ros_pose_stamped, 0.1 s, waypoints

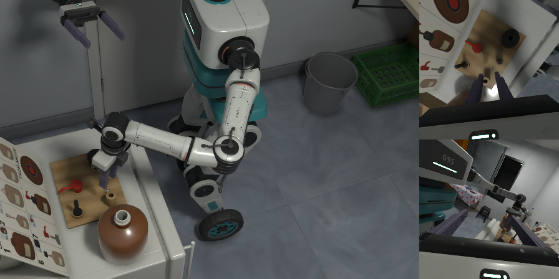R 415 -40 273, -41 91 -7, 86 41 30, 128. L 495 372 103, 12 -4 -99, -72 -69 -6, 34. Base. Camera 611 1289 1522, -26 -55 -79, -95 30 10
right_pose: {position: {x: 0.4147, y: -0.0404, z: 0.2730}, orientation: {x: -0.301, y: -0.667, z: -0.452, w: 0.510}}
right_gripper: {position: 0.1280}
left_pose: {position: {x: 0.4952, y: 0.3721, z: 0.1033}, orientation: {x: -0.917, y: 0.395, z: -0.063, w: 0.008}}
left_gripper: {position: 0.0342}
base: {forward: 0.0000, left: 0.0000, turn_left: 0.000}

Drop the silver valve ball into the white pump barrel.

right_pose: {position: {x: 0.4151, y: -0.0407, z: 0.2729}, orientation: {x: -0.301, y: -0.666, z: -0.452, w: 0.511}}
left_pose: {position: {x: 0.4971, y: 0.3623, z: 0.0707}, orientation: {x: -0.878, y: 0.478, z: -0.017, w: 0.000}}
base: {forward: -0.0001, left: 0.0000, turn_left: 0.000}
